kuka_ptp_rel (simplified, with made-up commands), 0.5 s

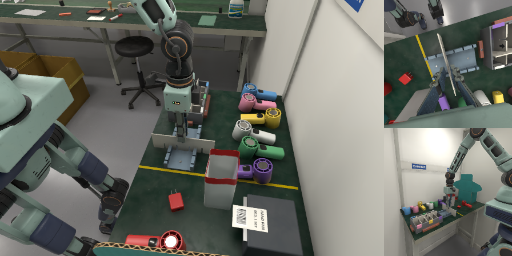R joints -29 35 -11 116 12 31 8, 440 141 886, 0 0 -100, -2 100 0, 16. Torso joints 398. Base. Camera 555 -301 1362, -14 70 -71, 98 18 -1

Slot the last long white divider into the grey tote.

PTP_REL {A1 0.64, A2 2.49, A3 0.82, A4 -0.30, A5 0.64, A6 -2.16, A7 -0.55}
GRIP(0.0)
